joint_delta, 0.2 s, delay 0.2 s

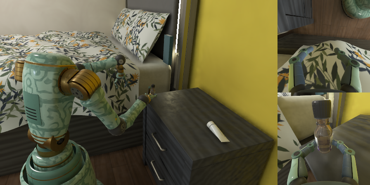R joints 33 12 1 82 31 -24 70, 615 -221 635, 97 10 -20, 10 -99 0, 23, tips 0 -16 96, 0 18 96. L joints 86 -4 -59 53 55 -102 4, 528 -43 686, 0 0 -100, -73 69 0, 40, tips 0 26 97, 0 -25 97. Torso joints 131. Camera -406 -654 1180, 80 42 -44, 46 -89 0

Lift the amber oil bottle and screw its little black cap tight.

R501505492476513524492485t500528483i500461471 L500500500500500500500501t500500500i500500500
